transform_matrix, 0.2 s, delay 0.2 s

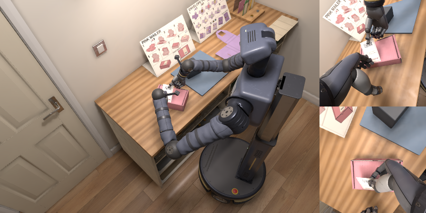R 540 -66 953, 56 63 -54, -13 -57 -81, 0, tips 16 42 123, 17 53 124, 6 45 63, -10 43 55, -22 42 51. L 499 78 962, -13 7 -99, -48 87 12, 72, tips 15 -4 124, 21 -90 125, 4 -90 126, -13 -91 121, -27 -92 108. Base. Camera 29 816 2184, 33 -47 -82, -89 -45 -11
right matrix: 0.822 -0.128 0.555 0.540 -0.518 -0.574 0.634 -0.066 0.237 -0.809 -0.538 0.953; gripper: 0.000; thumb: 0.016 0.042 0.123; index: 0.017 0.053 0.124; middle: 0.006 0.045 0.063; ring: -0.010 0.043 0.055; little: -0.022 0.042 0.051
left matrix: -0.866 -0.483 -0.129 0.499 -0.494 0.867 0.066 0.078 0.080 0.121 -0.989 0.962; gripper: 0.072; thumb: 0.015 -0.004 0.124; index: 0.021 -0.090 0.125; middle: 0.004 -0.090 0.126; ring: -0.013 -0.091 0.121; little: -0.027 -0.092 0.108
base: 0.000 0.000 0.000

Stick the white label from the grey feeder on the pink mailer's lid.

right matrix: 0.824 -0.136 0.550 0.542 -0.533 -0.516 0.670 -0.079 0.193 -0.846 -0.498 0.933; thumb: 0.018 0.049 0.121; index: 0.017 0.047 0.122; middle: 0.006 0.045 0.062
left matrix: -0.866 -0.484 -0.129 0.514 -0.494 0.867 0.065 0.055 0.081 0.120 -0.989 0.952
